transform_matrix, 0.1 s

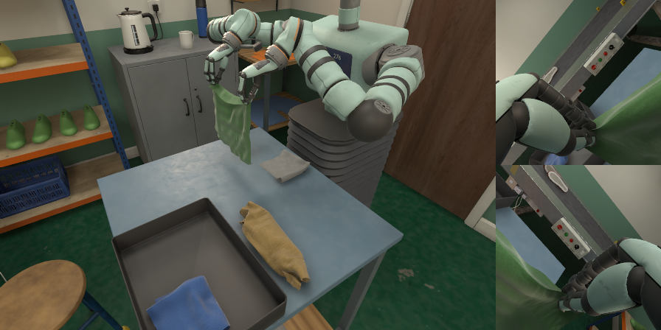R 499 -118 259, 24 2 -97, 97 9 24, 0, tips 13 31 106, 17 43 106, 5 43 106. L 498 76 268, 24 -2 -97, -97 7 -24, 0, tips 11 -32 105, 18 -42 105, 4 -41 105. Base. Camera 858 672 576, -41 -68 -60, -85 52 -1
right matrix: -0.089 0.967 0.240 0.499 0.996 0.087 0.017 -0.118 -0.004 0.241 -0.971 0.259; gripper: 0.000; thumb: 0.013 0.031 0.106; index: 0.017 0.043 0.106; middle: 0.005 0.043 0.106
left matrix: -0.075 -0.968 0.240 0.498 -0.997 0.072 -0.019 0.076 0.001 -0.241 -0.971 0.268; gripper: 0.000; thumb: 0.011 -0.032 0.105; index: 0.018 -0.042 0.105; middle: 0.004 -0.041 0.105
base: 0.000 0.000 0.000

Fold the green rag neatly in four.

right thumb: 0.016 0.065 0.090; index: 0.016 0.025 0.097; middle: 0.004 0.032 0.100
left thumb: 0.016 -0.061 0.091; index: 0.015 -0.022 0.095; middle: 0.004 -0.032 0.100
